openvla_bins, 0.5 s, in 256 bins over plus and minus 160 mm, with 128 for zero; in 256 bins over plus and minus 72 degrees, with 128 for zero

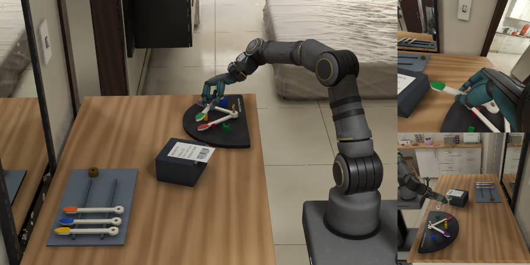R 32 -78 1900, -25 97 -1, -85 -22 47, 0, tips 13 31 104, 13 51 105, 6 37 53. Base. Camera 1852, -3 -86 -50

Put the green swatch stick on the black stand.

163 137 169 124 115 124 0 128 128 128 128 128 128 128 128 128 128 128 128
